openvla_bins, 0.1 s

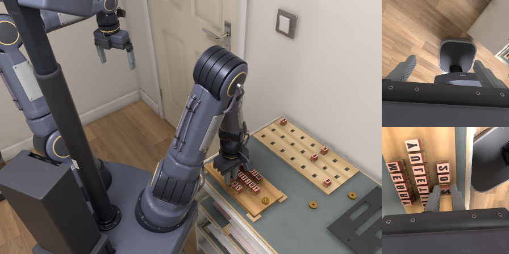R 133 171 1157, 6 73 68, -81 44 -39, 19. L -258 -227 1214, 5 73 68, 91 25 -33, 110. Base. Camera 984, -5 -73 -68

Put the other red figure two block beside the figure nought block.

129 130 129 128 128 128 0 128 128 128 128 128 128 255 128 128 128
